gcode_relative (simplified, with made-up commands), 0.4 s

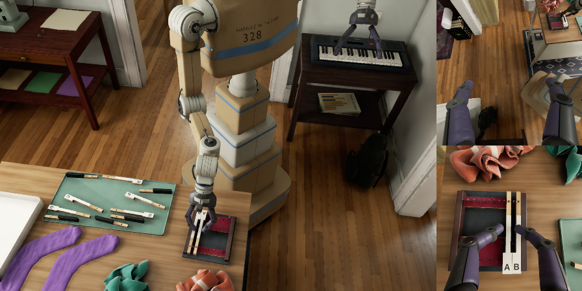R 395 -502 53, 30 -37 -88, -74 -67 3, 19, tips 0 -18 146, 0 17 146. L 340 235 430, 42 -40 -82, -74 -67 -5, 126, tips 0 75 146, 0 -74 147. Base. Camera 892 -795 1149, -52 39 -76, 60 80 0

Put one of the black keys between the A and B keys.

T1 G91 G1 X-16.2 Y-15.9 Z31.0 A0.9 B-0.9 C-7.4 S19.5
